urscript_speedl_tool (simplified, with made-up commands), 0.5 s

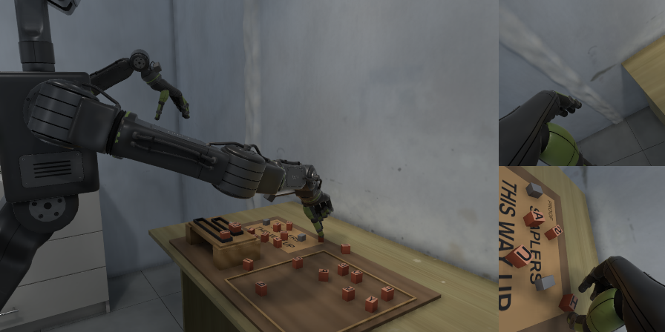R 202 415 1076, 35 94 0, 15 -6 99, 20, tips 15 23 125, 15 71 126, 6 43 74, -10 40 66, -21 39 59. L -282 108 1430, -1 100 0, -81 -1 -59, 96, tips 15 12 123, 21 -106 124, 4 -106 125, -13 -107 122, -28 -104 102. Base. Camera 462, 0 20 98, 100 1 0

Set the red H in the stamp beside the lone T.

right: speedl(in_tool([0.007, -0.003, 0.023, 0.00, 0.00, 0.00]), a=5)
right: rq_move(239)
right: set_thumb([0.000, 0.018, 0.000])
right: set_index([0.002, -0.023, 0.000])
right: set_middle([0.000, 0.000, 0.000])
right: set_ring([0.000, 0.000, 0.000])
right: set_little([0.000, 0.000, 0.000])
left: speedl(in_tool([0.000, 0.000, 0.000, 0.00, 0.00, 0.00]), a=5)
left: rq_move(0)
left: set_thumb([0.000, 0.000, 0.000])
left: set_index([0.000, 0.000, 0.000])
left: set_middle([0.000, 0.000, 0.000])
left: set_ring([0.000, 0.000, 0.000])
left: set_little([0.000, 0.000, 0.000])
set_base([0.000, 0.000, 0.000])
